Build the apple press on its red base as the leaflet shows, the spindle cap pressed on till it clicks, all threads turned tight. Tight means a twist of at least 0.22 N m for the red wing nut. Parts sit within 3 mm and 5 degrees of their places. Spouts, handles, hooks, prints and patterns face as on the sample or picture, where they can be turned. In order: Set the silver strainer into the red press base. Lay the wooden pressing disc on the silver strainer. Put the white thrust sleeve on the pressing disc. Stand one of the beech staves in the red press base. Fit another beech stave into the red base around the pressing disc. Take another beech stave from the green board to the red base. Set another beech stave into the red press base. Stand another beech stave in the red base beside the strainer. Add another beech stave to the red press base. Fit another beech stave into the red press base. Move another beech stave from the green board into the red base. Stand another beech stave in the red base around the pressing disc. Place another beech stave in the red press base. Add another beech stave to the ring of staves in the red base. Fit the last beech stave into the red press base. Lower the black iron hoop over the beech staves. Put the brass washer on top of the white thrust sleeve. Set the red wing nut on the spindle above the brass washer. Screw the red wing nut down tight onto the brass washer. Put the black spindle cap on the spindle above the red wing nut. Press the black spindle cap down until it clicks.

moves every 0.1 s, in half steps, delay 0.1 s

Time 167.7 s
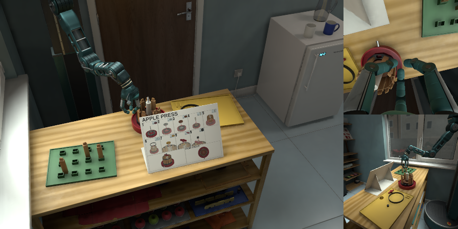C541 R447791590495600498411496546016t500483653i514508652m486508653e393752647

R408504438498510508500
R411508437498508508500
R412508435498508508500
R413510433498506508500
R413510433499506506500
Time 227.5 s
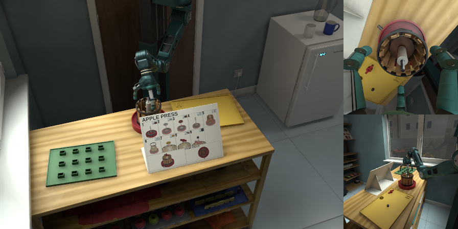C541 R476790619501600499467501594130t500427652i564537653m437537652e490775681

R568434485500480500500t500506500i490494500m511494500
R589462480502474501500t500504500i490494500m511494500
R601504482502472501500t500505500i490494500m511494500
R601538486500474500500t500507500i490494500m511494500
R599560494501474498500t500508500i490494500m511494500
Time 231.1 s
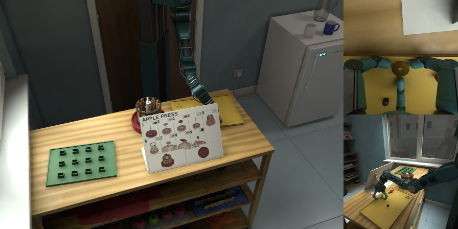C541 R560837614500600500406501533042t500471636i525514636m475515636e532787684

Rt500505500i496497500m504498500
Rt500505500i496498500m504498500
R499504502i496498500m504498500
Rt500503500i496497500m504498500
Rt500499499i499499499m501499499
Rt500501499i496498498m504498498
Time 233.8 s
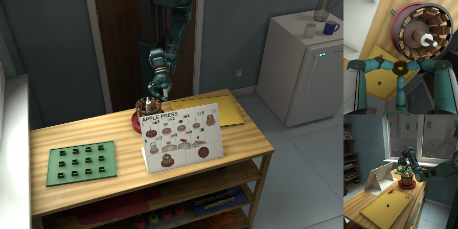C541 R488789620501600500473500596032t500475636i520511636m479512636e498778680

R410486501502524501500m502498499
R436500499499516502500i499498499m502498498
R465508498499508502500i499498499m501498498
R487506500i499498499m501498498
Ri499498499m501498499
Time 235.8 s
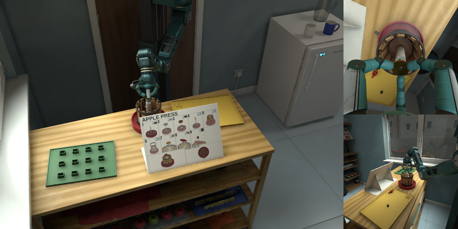C541 R473791620499600499486501599032t500475636i520511636m479512636e491778683

R500526500497500501500i499498499m501498499
R500530500i499498499m501498499
R500526500i499498499m501498499
R500520500i499498499m501498499
R500514500i500499500m500499500
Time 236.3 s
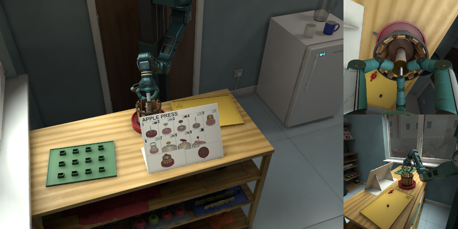C541 R473798620499600498486502599032t500475636i520511636m479512636e492782685

Rt500499500
Ri501501500m499501500
Rt500498500i502501500m498501500
Rt500495500i506503500m495503500
Ri506504500m495503500
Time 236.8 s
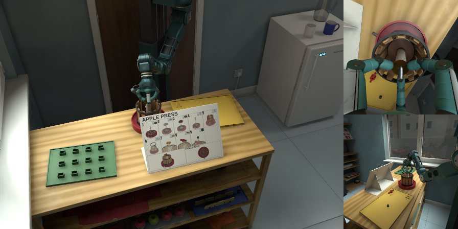C541 R473799620499600498486502599037t500472636i522513636m477513636e493782686

hold
Rt500498501
Rt500499501
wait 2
R500482500
R502460501
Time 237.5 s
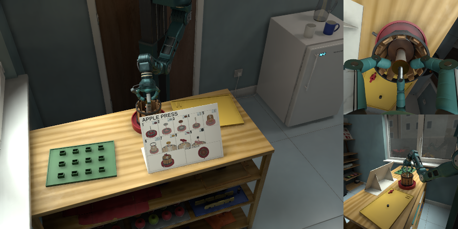C541 R473798620499600498486502599046t500468637i527516636m474515636e492782685

R509436496500496500500
R523430494500490500500m499500501
R551444488500478500500
R575472484502468501500
R590498485502464501500
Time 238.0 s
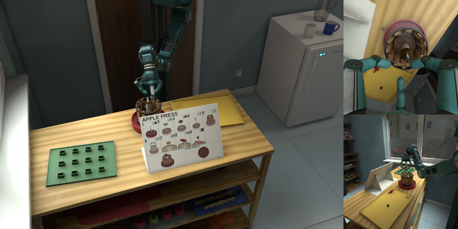C541 R483784617499600498473502596046t500468637i527516636m473516637e495774679

R592512491500462500500
R589528498501462498500
R587540501501462498500
R584554502503462499500
R580560502503462499500
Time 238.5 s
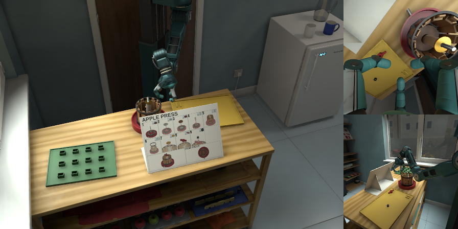C541 R505792617500600499442501582046t500468637i527516636m473516637e506780679

R575568502503462499500
R570574500501464498500
R565576495500464500500
R562576493500462500500
R555576490501464498500
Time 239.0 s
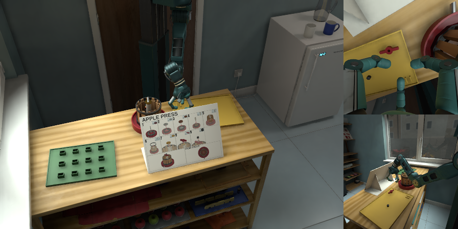C541 R523811616499600500419499558046t500468637i527516636m473516637e514786683

R547570486501468498500
R533558488500476500500
R520542492498486499500
R508522497498494499500
hold
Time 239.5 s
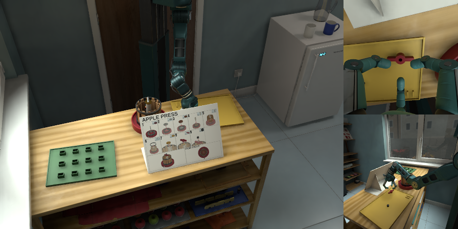C541 R531824614500600500409500542046t500468637i527516636m473516637e518787684

R500500500
hold
R498502499
R498514499
R499528502
R499538502500498500500
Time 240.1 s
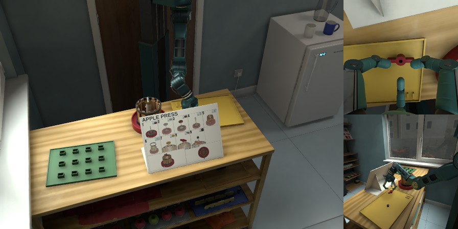C541 R531826614500600500409500542046t500468637i527516636m473516637e518788684

R500540500
R500538500
R500532500
R500518500
hold
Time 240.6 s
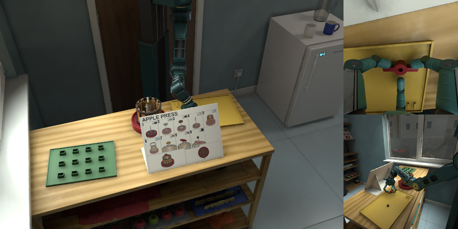C541 R531835614500600500409500541046t500468637i527516636m473516637e518790686

hold
hold
Rt500505500i496497501m505497500
Rt500510500i491495501m510494500
Rt500512500i490494500m511494500
Rt500502500i498499499m502499499
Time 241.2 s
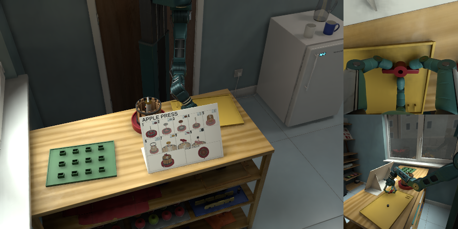C541 R531835614500600500409500541033t500475637i522513637m479512637e518790686

Rt500498498i499499497m501499497
Rt500499497i497498496m504498495
R500490500t500502497i495497496m506497495
R498472499t500505498i493496497m507496496
R487450498500508500500
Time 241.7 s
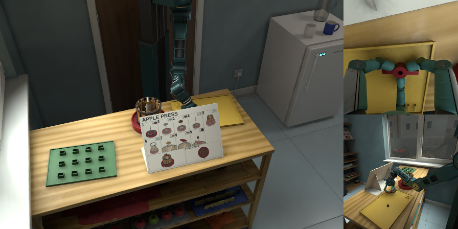C541 R531834614500600500409500541028t500477635i519511634m481511635e518789686

R468430497500518500500m507496497
R449420494500528500500t500504499i494497497m508495497
R438414493499532502500t500504498i493496496m509495495
R434414493499536502500t500505497i493496495m510494494
R431416494500536500500
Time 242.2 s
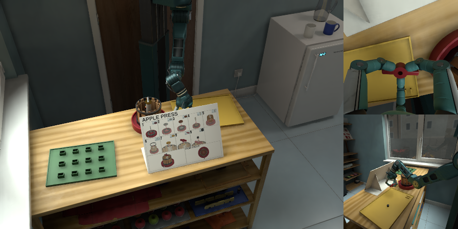C541 R520816613500600500419500559026t500479635i517510635m480511636e512785682

R430416496500536500500
R428418500500536500500
R424424504500538500500
R419430510500538500500t500504498
R414436515500536500500
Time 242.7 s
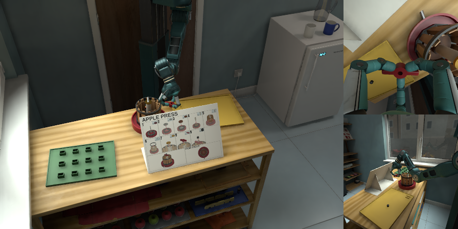C541 R501795612500600499443501582025t500479635i517510635m480511636e502777678

R411444520502536501500
R410456524502534501500
R410468526500532500500
R425484525500526500500
R450500519502518501500
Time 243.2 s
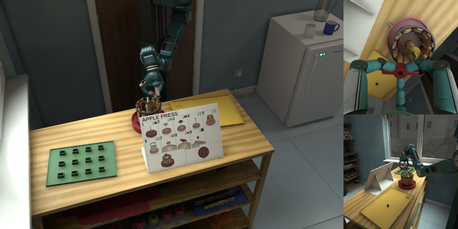C541 R478784617500600500470501595025t500479635i517510635m480511636e491772679

R474508511502510501500
R491506504
R500500500499500502500
hold
hold
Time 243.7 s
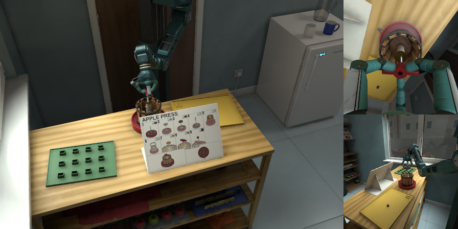C541 R473785619500600500476500597025t500479635i517510635m480511636e489773680

R498504499498498499500
R498510499496494500500
R497512501496494500500
R497510501497494501500
R497510501
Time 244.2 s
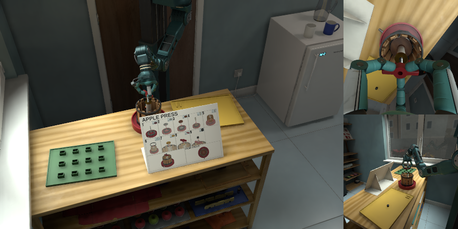C541 R473787619500600498473502596025t500479635i517510635m480511636e489774681

R498512499
R500512500
R500510500
hold
R500502500
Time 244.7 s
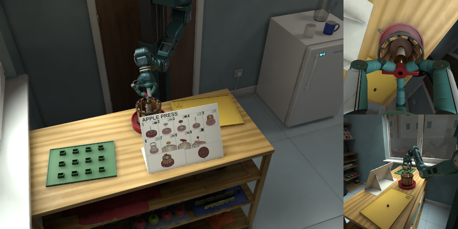C541 R473790619500600497472502596025t500479635i517510635m480511636e489776682

hold
hold
R502514501498500499500
R501528503
R501530503
R500520500i494496496m510494495
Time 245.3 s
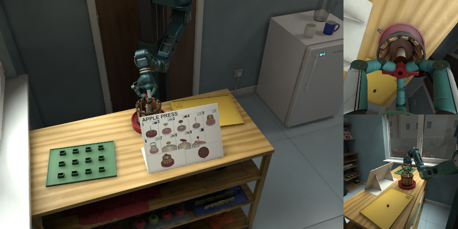C541 R473794619500600497472503596025t500479635i517510634m480511636e490779684

Rt500497505i501501504m502499502
R500500500t500479515i514508512m485509513
Rt500466517i528516516m475515515
Rt500470511i531518513m472516512
Rt500484503i521512506
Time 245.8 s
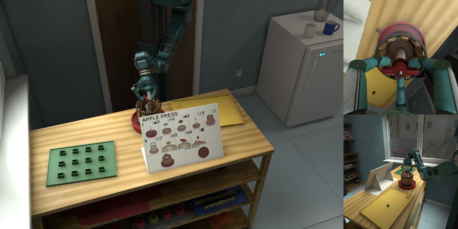C541 R473795619500600497472503596071t500453651i536521649m462522650e490779684

R500498500
hold
Rt500498500
Rt500498500
R499496488
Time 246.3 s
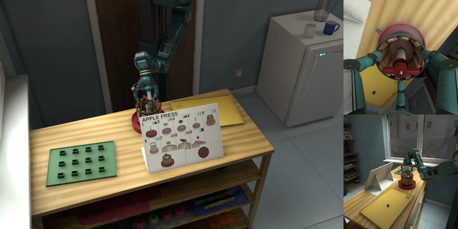C541 R473795619500600497472503596099t500442653i550529652m450529653e490779684

R498490477
R497486462
R497484458
R498486461
R497488470
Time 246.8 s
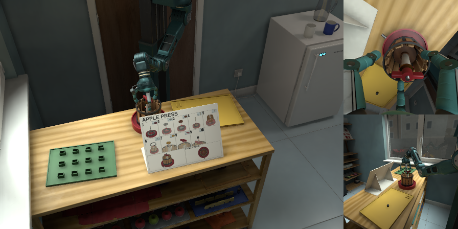C541 R472792610500600497472503596099t500442652i550529652m450529653e490771679

R492494471
R484496469
R470500467
R454500468
R441500484
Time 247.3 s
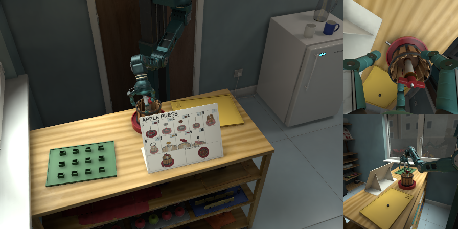C541 R467791602500600497472503596101t500442652i550529652m447530653e487761675

R436500506
R447500534m503498500
R466500554m503498500
R494502564m502499500
R520502562
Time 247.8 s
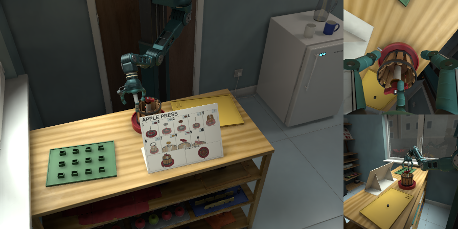C541 R456791611500600496472503596098t500442652i550529652m452528653e481765680

R546500541
R561500522m498501500
R564500492m497502500
R556502470m496502500
R533500447
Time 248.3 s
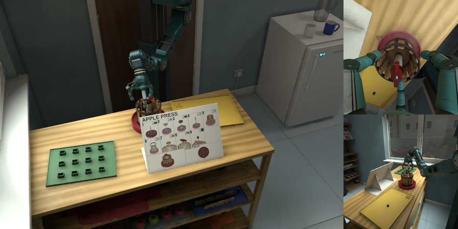C541 R469791614500600497472503596099t500442652i550529652m451528653e488773681

R509500437m497502499
R481500441
R459500452
R442500477m502499500
R440498499m504498501
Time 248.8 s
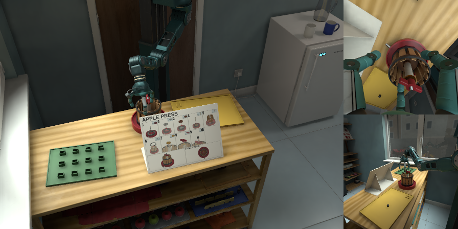C541 R464792602500600497471503596103t500442652i550529652m445532652e485759675

R456500507m505497501
Rm505497501
Rm504498500
Rm503498500
R501500503m501499500
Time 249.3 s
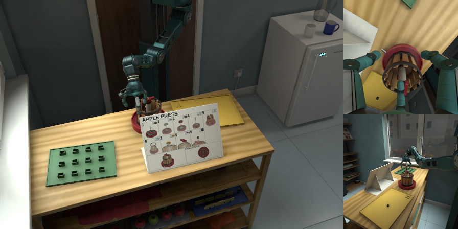C541 R459792602500600497472503596099t500442652i550529652m451528652e482757676

Rm499501500
R493500514
R482500536m498501500
R484500554
R501500564m497502500
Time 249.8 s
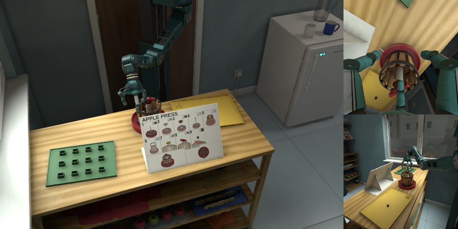C541 R456791608500600497472503596099t500442652i550529652m451528652e481763679

R527502557
R550502539
R562502511m497502500
R564500483
R549500460m497502500
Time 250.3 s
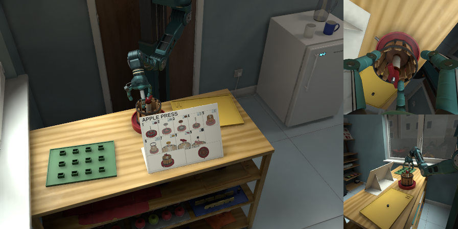C541 R469792614500600497472503596100t500442652i550529652m449529653e487773682

R529500443
R499500439
R473500443
R453498460m502499500
R438498484m504498500
